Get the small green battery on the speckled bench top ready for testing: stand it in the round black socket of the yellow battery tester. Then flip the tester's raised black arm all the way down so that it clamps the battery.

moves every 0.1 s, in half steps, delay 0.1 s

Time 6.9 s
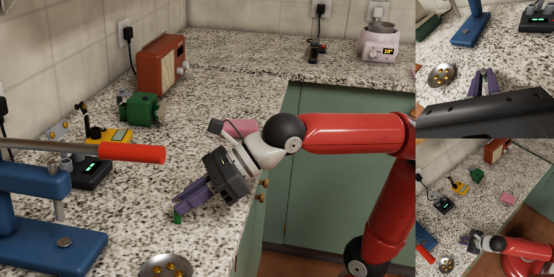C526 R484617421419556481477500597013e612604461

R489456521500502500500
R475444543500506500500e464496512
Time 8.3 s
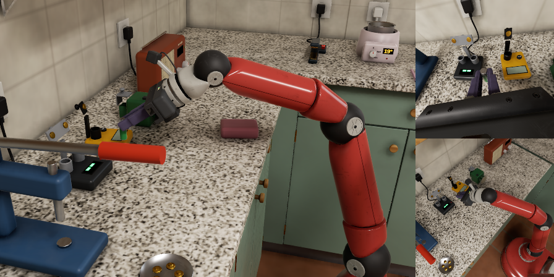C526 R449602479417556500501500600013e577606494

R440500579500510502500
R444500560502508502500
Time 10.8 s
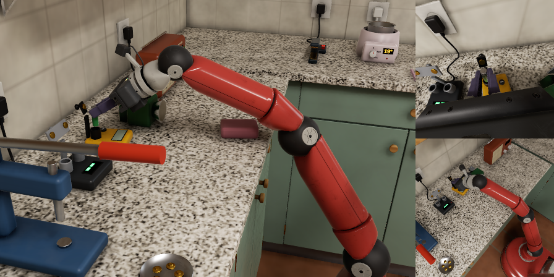C526 R431604496417555508510500600013e554617498

R502510500
R504510502
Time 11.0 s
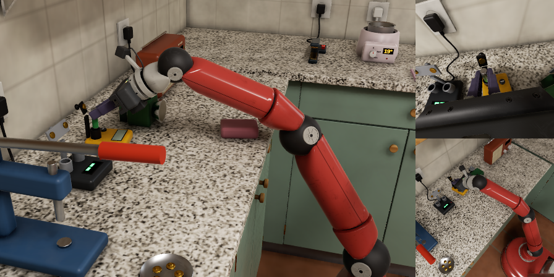C526 R431606495417556508510500600013e555616499

R504508502
R504508500
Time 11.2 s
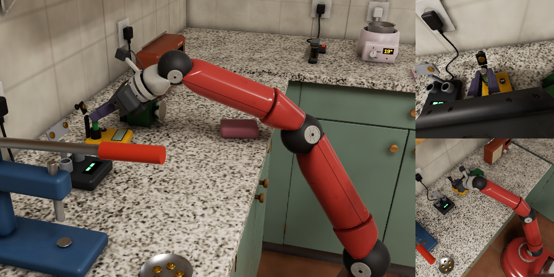C526 R431607495417555508510500600013e556616499

R502510500
R502510502
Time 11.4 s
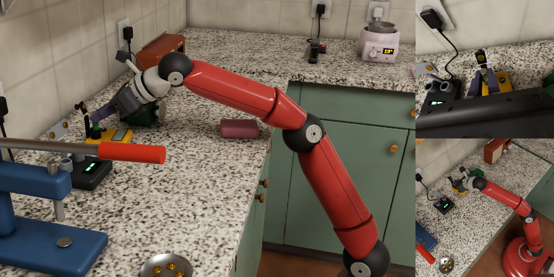C526 R431608495417555508510500600013e557615499

R502510502
R502506502
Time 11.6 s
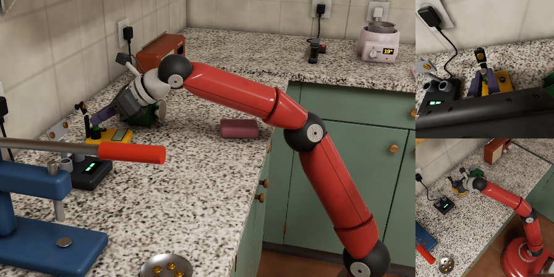C526 R431609495417555508510500600013e558615500

R504506500
R504506500
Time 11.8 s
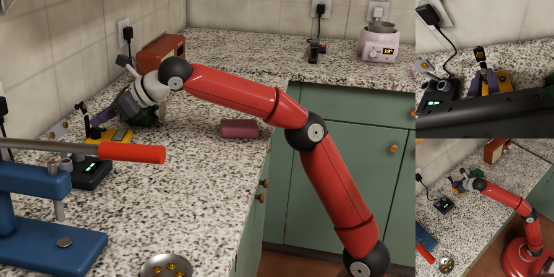C526 R431610495417555508510500600013e558615500

R504504502
R502506502500500498500
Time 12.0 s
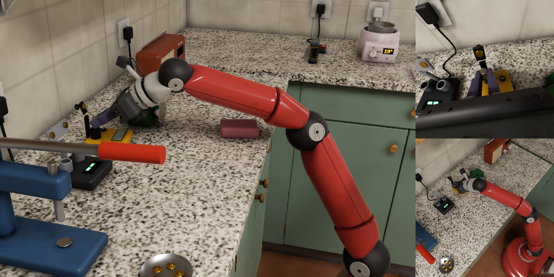C526 R431610495417555508510500600013e559615500

R502508502
R502512502
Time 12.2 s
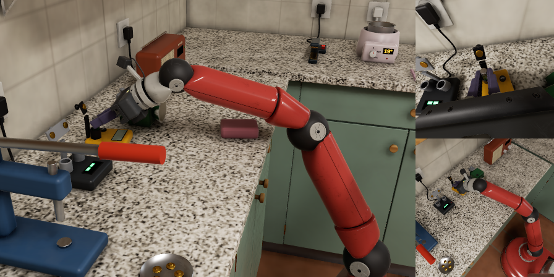C526 R431610495417555508510500600013e559614500

R502498502500500500500
hold
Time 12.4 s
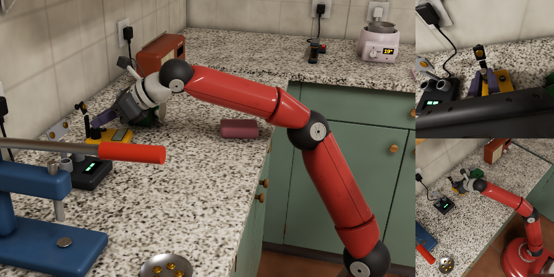C526 R431610495416554508510500600013e559614500

R502500502500500498500
hold
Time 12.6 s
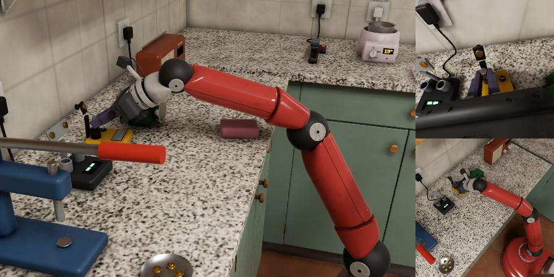C526 R431610495417555508510500600013e559615500

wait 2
R502500500498500498515
hold
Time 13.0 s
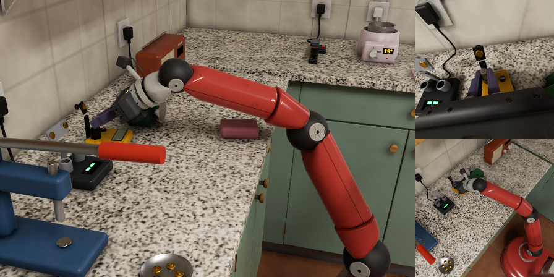C526 R431610495417555508510500600013e558615500

R502498502
hold
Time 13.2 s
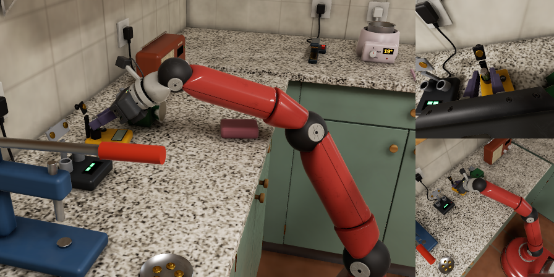C526 R431611495417556508510500600028e558615500

R504492502
R504482500502500504500
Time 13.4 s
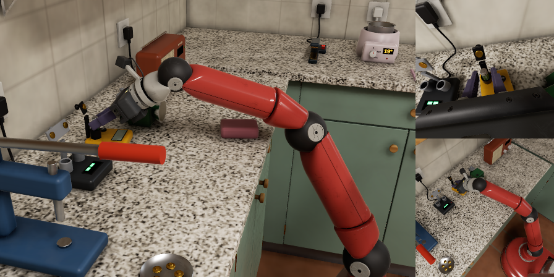C526 R431611495417556508510500600028e558615500

R500464500501500510489
R492438501502500518500
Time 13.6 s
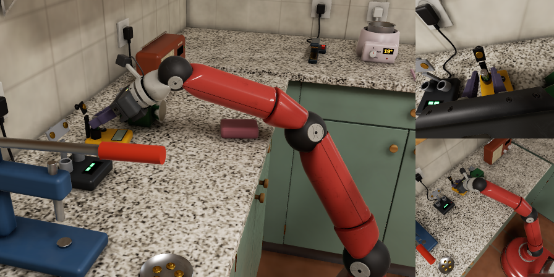C526 R431609495417555508510500600028e558615500

R479424504501500522500
R473430505503500525500
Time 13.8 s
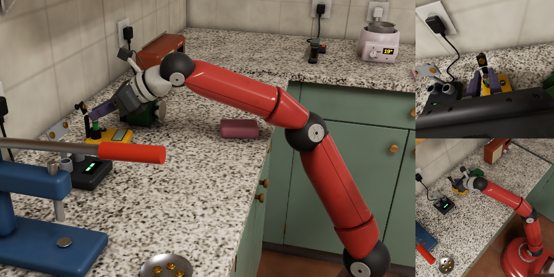C526 R430603495414550509510500600017e557615499

R469452504504500521500
R469480504501500512500
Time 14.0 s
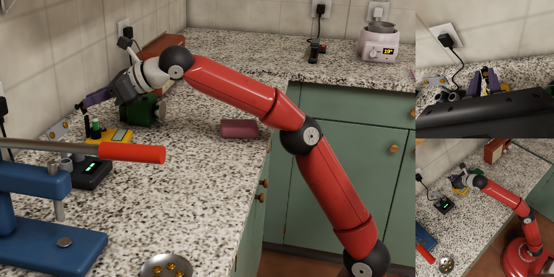C526 R427596496410542509510500600017e554617497

R469504504
R500502502500500500500
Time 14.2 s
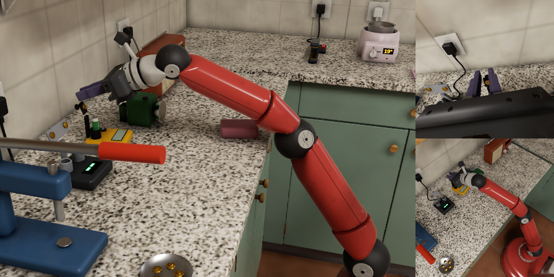C526 R424592496408538509510500600017e551618496

hold
hold
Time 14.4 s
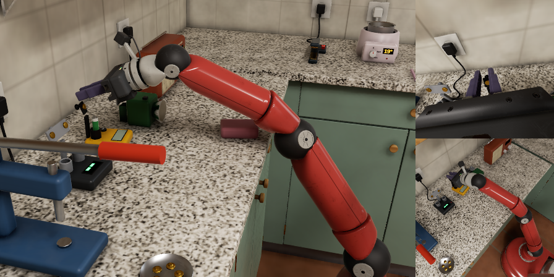C526 R424593496408538509510500600017e551618496

hold
hold
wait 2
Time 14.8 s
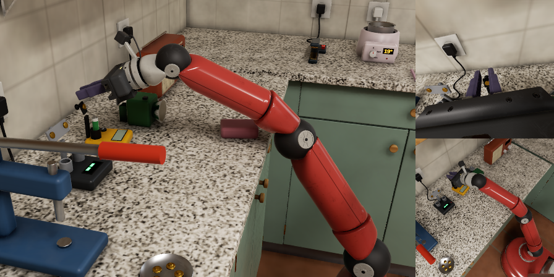C526 R424592496408538509510500600017e551618496

Re502496486
Re505492478
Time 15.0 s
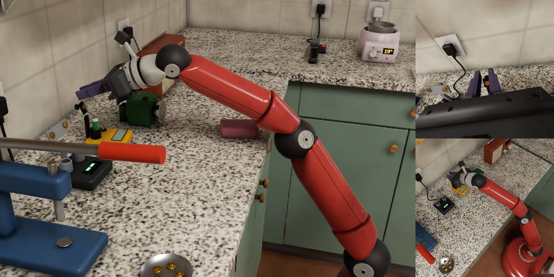C526 R424593496408538509510500600017e551618496

hold
Re504494482
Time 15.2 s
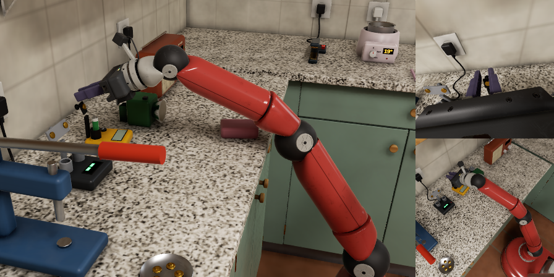C526 R423593496408538509510500600017e551618494

R504498502
Re500496480
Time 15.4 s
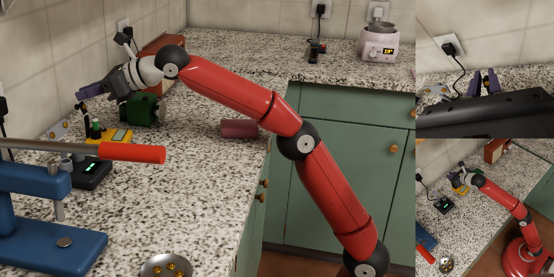C526 R424593496408538509510500600017e552617492

hold
R504496500e500496480
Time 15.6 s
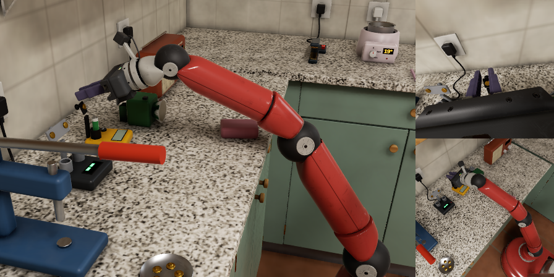C526 R424593496408538509510500600017e552617491

R503498504e498498480
R504496500e498500486
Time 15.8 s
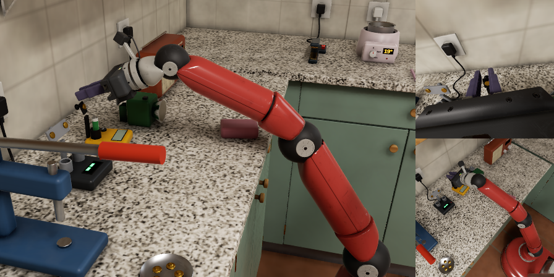C526 R424593496408538509510500600017e553616488

hold
hold
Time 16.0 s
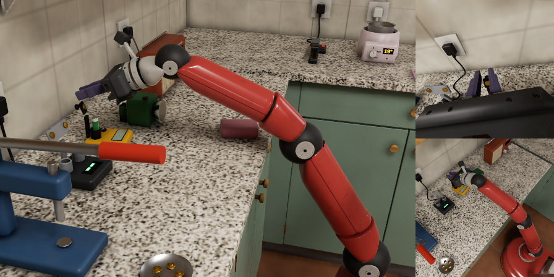C526 R424593496408538509510500600017e553616487

R502500502501500510500
R498500504502502520500
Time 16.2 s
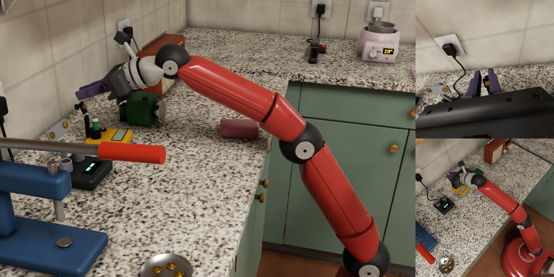C526 R424593496407536509510500600017e555615487

R496502503502502518500
R486506502501500512500
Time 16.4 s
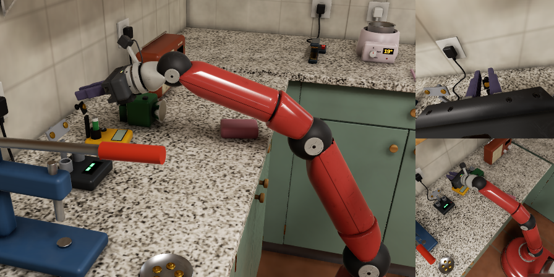C526 R423593496405529510511500599017e558613487

R477510503
R475512505
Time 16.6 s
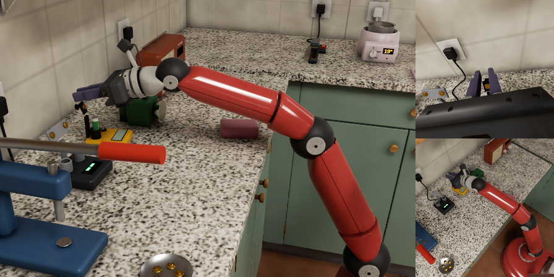C526 R421594496404526510510500599017e559612487

R481510504
R492506503
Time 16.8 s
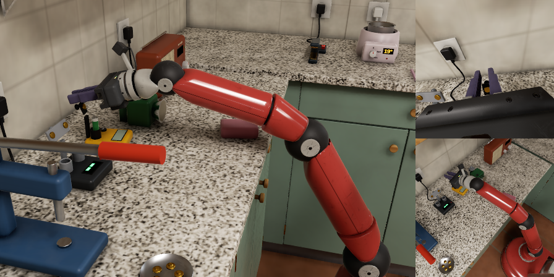C526 R418596497404526510510500599017e556614487

R506500501
R514498500
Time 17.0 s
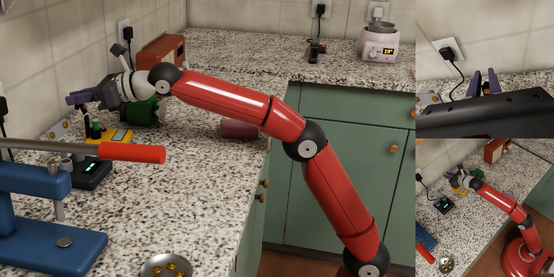C526 R417596497404526510510500599017e555615487

R516498502
R514500502
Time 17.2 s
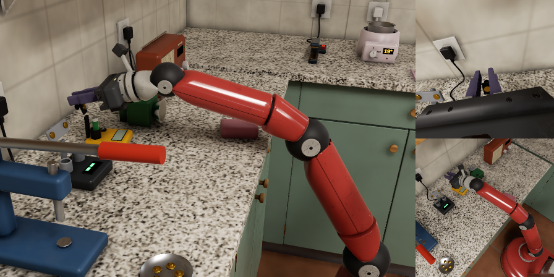C526 R419596496404526510510500599017e556614487

R516500500
R518498500
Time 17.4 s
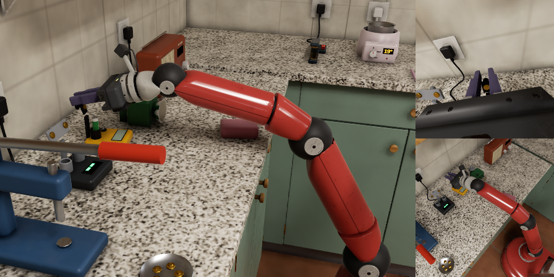C526 R420596497404526510511500599017e558613487

R518500500
R518502500
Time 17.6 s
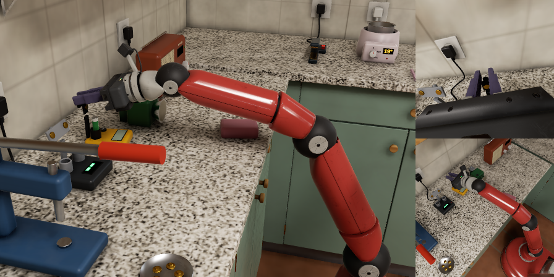C526 R422596496404526510510500599017e560612487

R522504499
R522506499
